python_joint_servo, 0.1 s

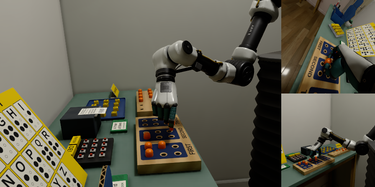R joints 26 1 91 29 -91 -44, 537 -154 68, 0 0 -100, 63 78 0, 8, tips 18 30 106, 18 62 108, 7 44 64, -10 43 57, -22 41 52. Torso joints 414. Base. Camera 945 370 365, -49 -83 -27, -85 52 -6
arm.servo_j([0.458, 0.017, 1.582, 0.499, -1.584, -0.776])
arm.gripper.move(0.008)
arm.move_thumb(0.018, 0.030, 0.106)
arm.move_index(0.018, 0.062, 0.108)
arm.move_middle(0.007, 0.044, 0.064)
arm.move_ring(-0.010, 0.043, 0.057)
arm.move_little(-0.022, 0.041, 0.052)
torso.move(0.414)
base.move(0.000, 0.000, 0.000)

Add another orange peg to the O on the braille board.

arm.servo_j([0.447, 0.020, 1.554, 0.503, -1.550, -0.794])
arm.gripper.move(0.004)
arm.move_thumb(0.017, 0.031, 0.105)
arm.move_index(0.019, 0.057, 0.106)
arm.move_little(-0.021, 0.041, 0.052)
